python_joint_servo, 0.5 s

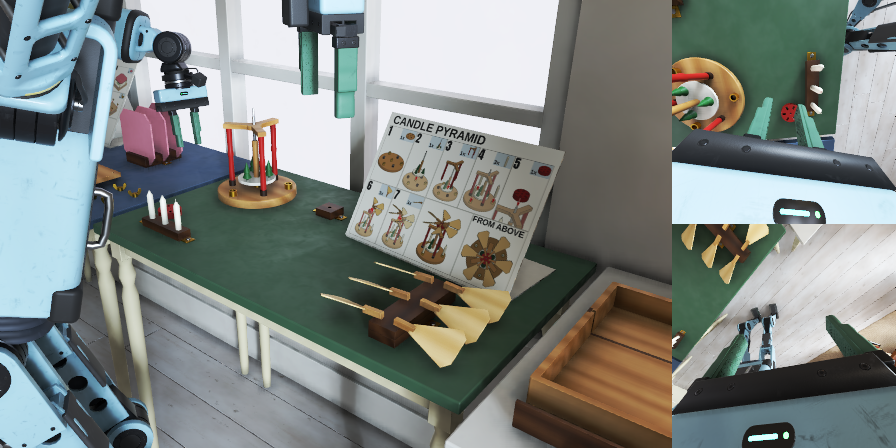R joints -1 125 36 118 -53 87 -137, 352 -320 456, 0 0 -100, 0 -100 0, 110. L joints 87 103 -88 128 93 -68 -53, 279 435 199, 5 -20 -98, -97 -23 0, 32. Torso joints 485. Base. Camera 117 -992 613, 32 86 -41, 94 -34 0
right.servo_j([-0.012, 2.190, 0.631, 2.053, -0.918, 1.525, -2.390])
right.gripper.move(0.110)
left.servo_j([1.525, 1.790, -1.530, 2.241, 1.627, -1.190, -0.926])
left.gripper.move(0.032)
torso.move(0.485)
base.move(0.000, 0.000, 0.000)

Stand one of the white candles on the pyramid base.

left.servo_j([1.431, 1.758, -1.716, 2.319, 1.553, -1.099, -1.546])
